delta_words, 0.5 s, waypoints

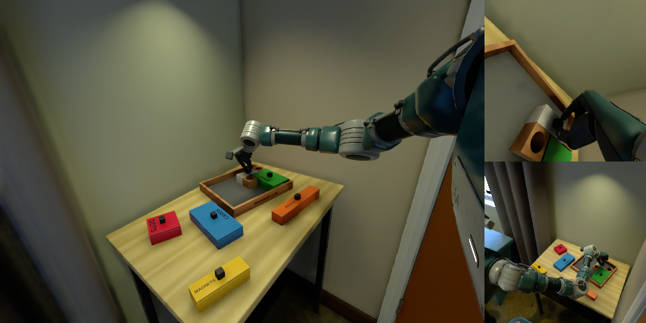R -1 382 836, 25 93 27, -60 -6 80, 8, tips 15 30 124, 16 60 126, 6 45 63, -10 42 56, -22 42 51. Base. Camera 1211, -2 39 92, 100 6 0

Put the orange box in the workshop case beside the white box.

R right 38 up 34 near 47 tipnear 1 open 12t500492500i499511499m500498509r500498509l500498505 B500500500
